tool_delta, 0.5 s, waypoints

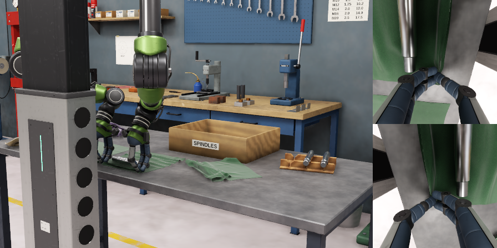R -165 440 1612, 1 100 3, 62 -3 78, 0, tips 0 -6 145, 12 4 147, -12 4 147. L -317 440 1733, 2 100 2, -62 3 -79, 0, tips 0 7 146, 12 -4 147, -12 -3 147. Base. Camera 458, 0 17 99, 100 0 0

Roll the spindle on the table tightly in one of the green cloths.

R500517478500500500500t500521489i500483490m500483491 L498483477500500500500t500479488i500517492m500517491 B500500500
